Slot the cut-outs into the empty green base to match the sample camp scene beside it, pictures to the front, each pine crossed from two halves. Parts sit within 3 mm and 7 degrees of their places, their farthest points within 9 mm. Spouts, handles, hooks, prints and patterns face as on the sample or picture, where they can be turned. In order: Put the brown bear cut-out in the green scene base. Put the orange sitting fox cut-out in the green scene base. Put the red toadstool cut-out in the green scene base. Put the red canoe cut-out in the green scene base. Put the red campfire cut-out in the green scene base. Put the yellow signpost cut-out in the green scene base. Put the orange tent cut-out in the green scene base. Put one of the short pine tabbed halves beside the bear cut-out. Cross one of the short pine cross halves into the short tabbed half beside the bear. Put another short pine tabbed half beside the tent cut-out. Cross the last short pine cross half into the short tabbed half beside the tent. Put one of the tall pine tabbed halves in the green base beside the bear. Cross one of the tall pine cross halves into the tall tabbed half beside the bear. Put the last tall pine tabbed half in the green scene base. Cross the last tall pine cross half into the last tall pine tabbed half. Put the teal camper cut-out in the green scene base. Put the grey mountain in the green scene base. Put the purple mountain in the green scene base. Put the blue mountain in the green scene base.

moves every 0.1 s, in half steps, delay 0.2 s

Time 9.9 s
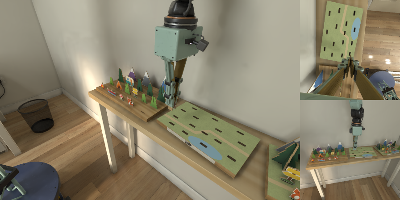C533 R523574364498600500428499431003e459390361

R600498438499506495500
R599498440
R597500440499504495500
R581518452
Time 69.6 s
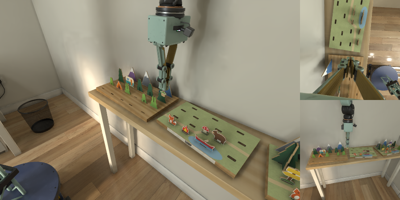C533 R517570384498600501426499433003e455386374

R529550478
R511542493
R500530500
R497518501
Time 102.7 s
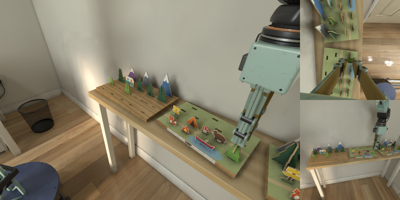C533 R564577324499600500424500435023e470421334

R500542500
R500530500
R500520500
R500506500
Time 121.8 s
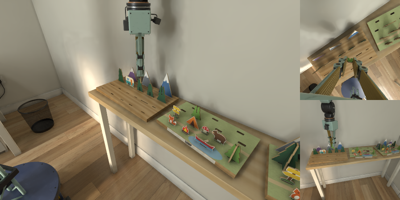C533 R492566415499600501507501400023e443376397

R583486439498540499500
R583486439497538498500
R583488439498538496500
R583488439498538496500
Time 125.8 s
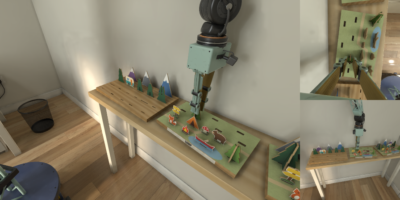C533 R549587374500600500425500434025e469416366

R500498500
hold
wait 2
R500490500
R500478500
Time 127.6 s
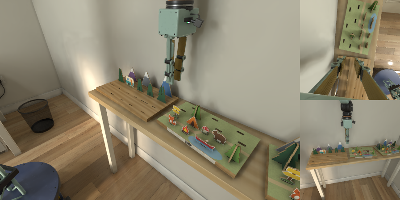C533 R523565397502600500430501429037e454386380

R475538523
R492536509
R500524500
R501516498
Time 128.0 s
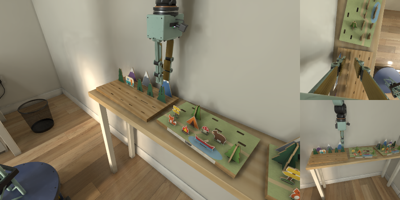C533 R515570405501600500431500428037e452385388

hold
hold
hold
hold
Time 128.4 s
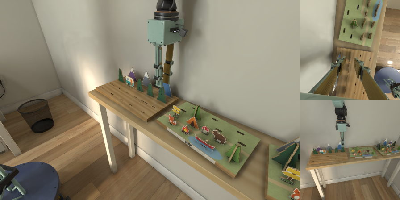C533 R515573405500600500431500428037e454389388

R500512500500500500479
R500526500
R500544500
R498552499
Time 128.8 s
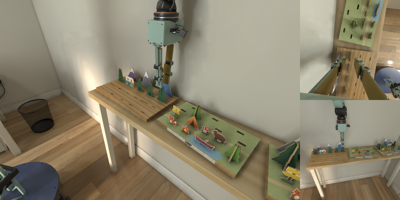C533 R515574404500600500431500428036e454389388

R497552501
R499546502
R499532502500498500500
R500520500
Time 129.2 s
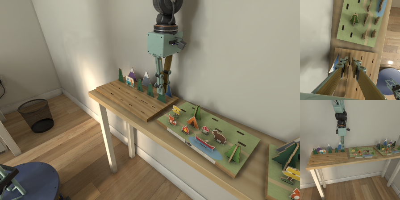C533 R515585405500600500431500428016e458397389

hold
R500502500
hold
hold
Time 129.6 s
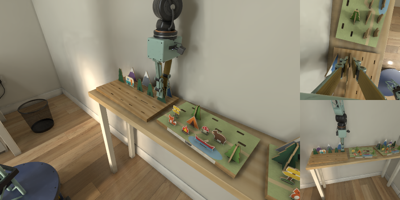C533 R515588405500600500431500427016e459401390

R500500500500500500484
hold
hold
hold
hold
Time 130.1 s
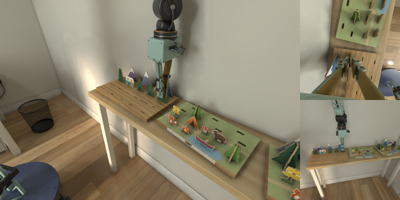C533 R515588405500600500431500427008e459401390

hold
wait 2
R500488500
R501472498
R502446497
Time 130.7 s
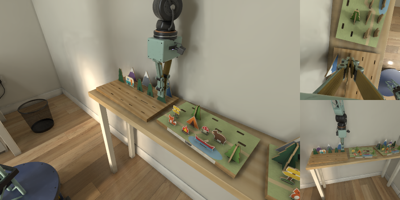C533 R515588405500600500431500427003e459401390

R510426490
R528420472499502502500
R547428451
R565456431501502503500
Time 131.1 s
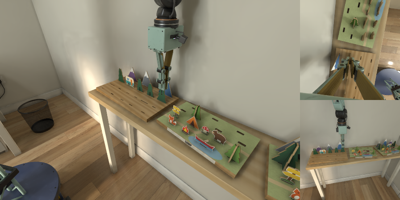C533 R516576403501600500431501427005e456393388

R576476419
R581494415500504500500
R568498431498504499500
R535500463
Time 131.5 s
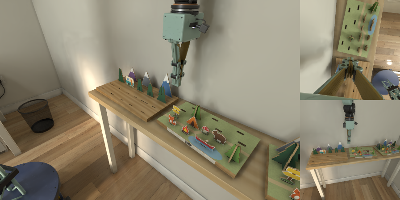C533 R530567389499600501430500428000e457390377

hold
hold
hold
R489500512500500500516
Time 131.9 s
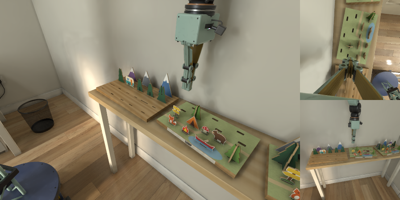C533 R537567382499600501429500429000e460394371

R475500527
R454500547
R438502564500498500500
R431506571
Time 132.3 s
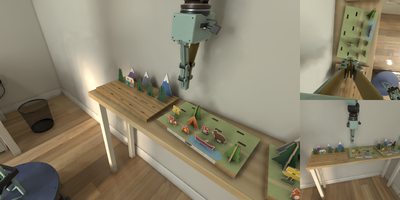C533 R534567386500600501429500429005e459393373

R436508567500498500500
R448516553499498502500
R460522542
R476524525501498503500
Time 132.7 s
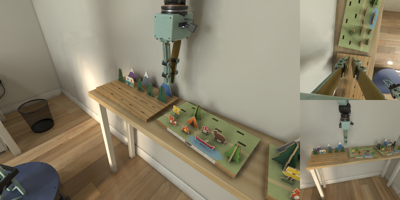C533 R520569399501600500430501428016e454387383

R485522514
R494512506
R499506502
hold
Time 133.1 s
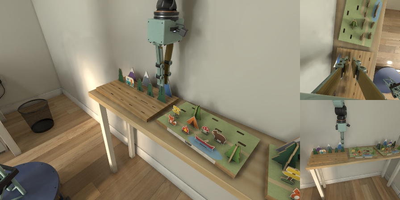C533 R515573404500600500431500428016e454389388

hold
R500510500
R499524502
R499542502
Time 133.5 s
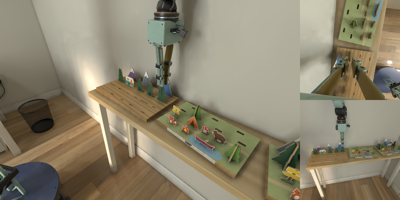C533 R515574404500600500431500428016e454389388

R500552500
R498552499
R500544500
R500532500
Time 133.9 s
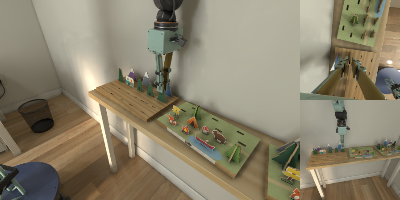C533 R515583405499600500431499428016e457395389

R500520500
R500508500
hold
hold
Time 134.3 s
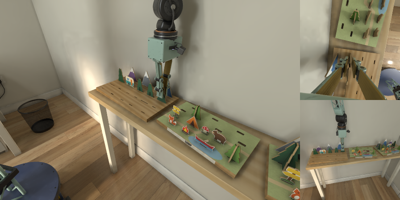C533 R515588405499600500431500428016e459401390

R500500500501500498484
hold
R500500500500500500500
hold
hold
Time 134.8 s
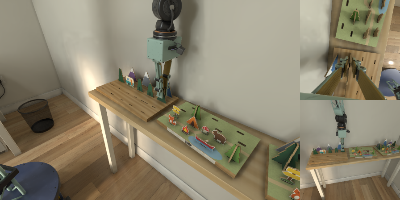C533 R515588405500600500431501428011e459401390

hold
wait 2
R500488500
R501474498
R503448495
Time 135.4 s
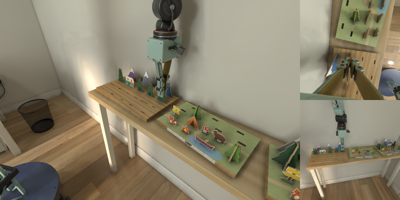C533 R515588405500600500431500428003e459401390

R510428490
R530424469
R551436448499502502500
R569462429
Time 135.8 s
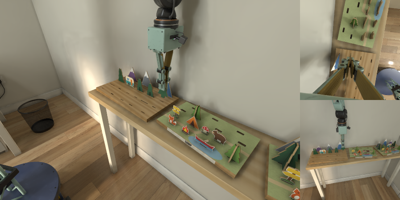C533 R516577403501600500431501428003e456393388

R577478418499504502500
R581490415500504500500
R581494415499504497500
R581492415500504496500
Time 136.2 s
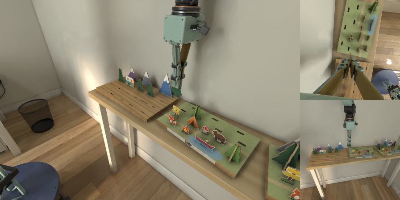C533 R531569388499600500429499429003e458391377

R582490413498504496500
R582492413498504496500
R581494415498504496500
R581494415499504495500
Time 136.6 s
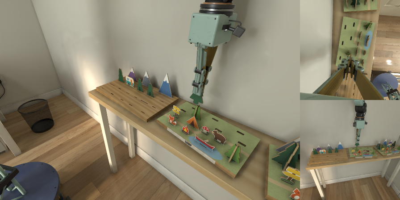C533 R547567371498600501428499431003e463399364

R581496415500504496500
R581504415499504497500
R579516419498504496500
R570538430
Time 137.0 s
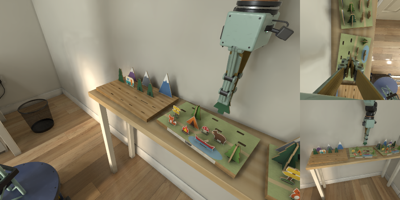C533 R564565353498600501426500433003e468411353

R556552442
R536558465
R514552487
R503536499
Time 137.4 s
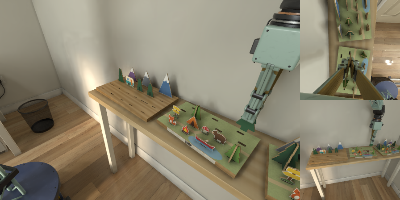C533 R577572339498600501425499434003e473432344

R501522503
hold
hold
hold
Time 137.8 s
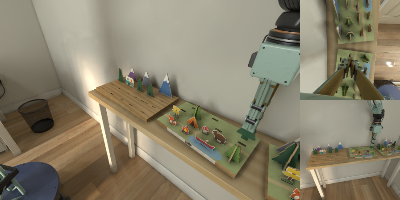C533 R578579339500600500425500434003e474438343

R500512500
R500524500
R500532500
R500530500
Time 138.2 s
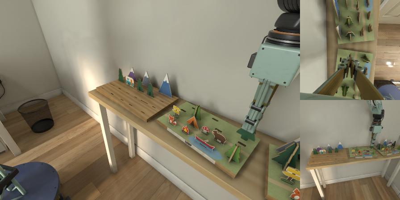C533 R578580339500600500425500434003e475438344

R500526500
R500524500
R500524500
R500526500
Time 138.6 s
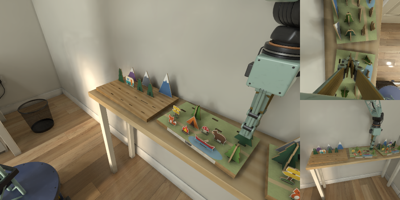C533 R578586339500600500425500434003e475444343

R500516500
R497504501
R497502501
hold
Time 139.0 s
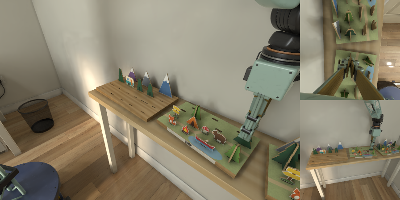C533 R579589339500600500425500434003e476446343

hold
R500502500500500500510
hold
hold
hold
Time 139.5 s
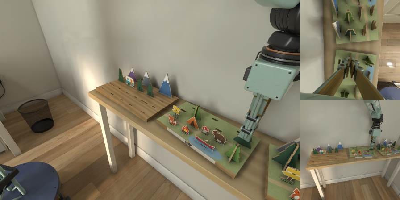C533 R578589339501600500425501434003e475445343

hold
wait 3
R500488500500500500526
R500474500
R500446500
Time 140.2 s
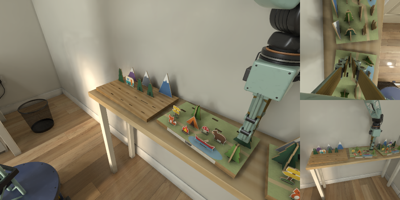C533 R578589339501600500425501434016e475446343

R500422500
R496400502
R491394508501496503500
R477412524501486503500
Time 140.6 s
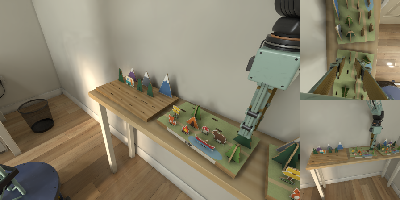C533 R578579339501600500425501434042e474437343

R462438538501476503500
R447470555499468502500
R440490565498462503500
R435502569500460504500
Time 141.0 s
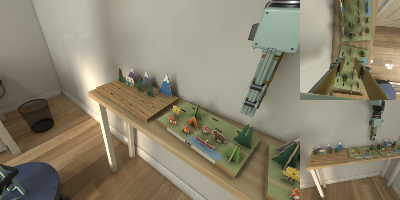C533 R574561343502600501431502428042e470418346

R436504567500460504500
R435502564501460503500
R434502566501460503500
R436502567501462503500
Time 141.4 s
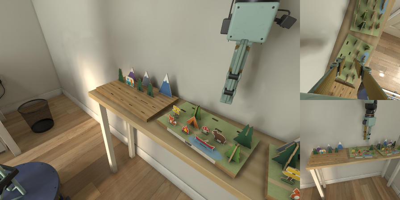C533 R561560356502600500454501411042e466404354

R436502567500462504500
R436502567500460504500
R437502565501460503500
R434502566501460503500
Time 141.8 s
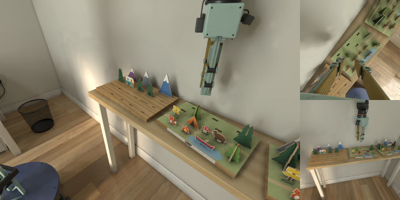C533 R548561370502600500481500402042e461395363

R434502566501460503500
R436502567501460503500
R437504565501462503500
R437504565501462503500
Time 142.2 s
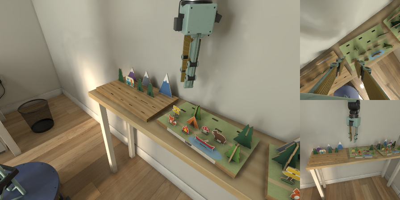C533 R534561384502600500510499401042e456387373

R436502567501462503500
R436502567501460503500
R436504567500460504500
R437504565500460504500
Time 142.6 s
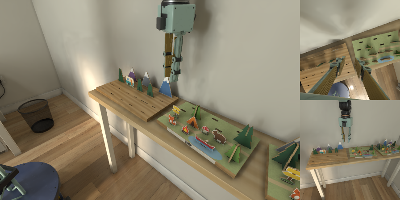C533 R521562398502600500537499407042e451382383

R438510564501462503500
R445530556502468504500
R455552546502474504500
R473560526501484503500
